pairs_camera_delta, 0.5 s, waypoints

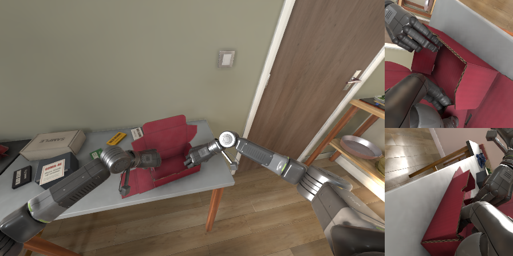R 8 173 681, -27 49 83, -89 20 -41, 34, tips 14 21 125, 24 70 126, 6 70 125, -10 43 74, -21 39 60. L -186 171 658, -22 35 91, -96 10 -27, 0, tips 16 -40 123, 21 -54 125, 6 -49 123, -10 -43 56, -22 -42 51. Base. Head -14 37. Camera 1389, 1 -77 -63

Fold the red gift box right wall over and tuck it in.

R: position x=+1 y=+6 z=+4 rotation rx=-0.6 ry=+0.0 rz=-0.4 grip=-24 thumb thumb_x=+1 thumb_y=+4 thumb_z=+0 index index_x=-2 index_y=-6 index_z=+1 middle middle_x=-1 middle_y=-21 middle_z=-10 ring ring_x=+0 ring_y=-2 ring_z=+0 little little_x=+0 little_y=+0 little_z=+0 | L: position x=+0 y=+3 z=+3 rotation rx=-0.6 ry=+0.2 rz=-0.1 thumb thumb_x=+1 thumb_y=-27 thumb_z=-13 index index_x=-1 index_y=+16 index_z=-7 middle middle_x=-2 middle_y=+15 middle_z=-10 ring ring_x=+0 ring_y=+0 ring_z=+0 little little_x=+1 little_y=+1 little_z=+1 | base forward=+0 left=+0 turn_left=+0.0
